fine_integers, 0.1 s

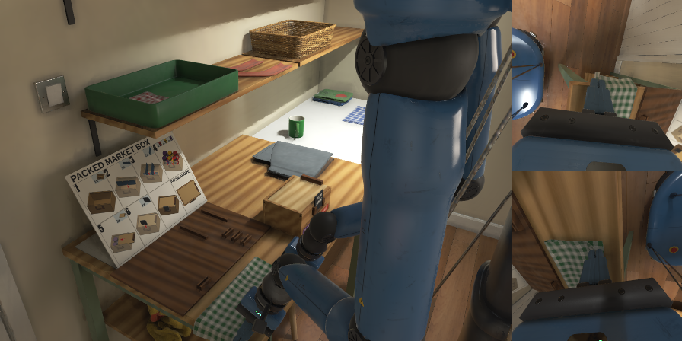R 355 -106 22, 40 0 -92, -92 -1 -40, 2. L 356 131 25, 38 28 -88, 92 0 40, 2. Base. Camera 2 654 815, 45 -75 -48, -86 -52 0
35488,-10580,2226,-19998,19889,-4159,170,35578,13066,2460,20264,21597,7382,174,0,0,0

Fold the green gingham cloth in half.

35352,-10718,2148,-19381,19274,-5066,0,35513,13219,2489,19491,20951,8049,76,-5,14,2
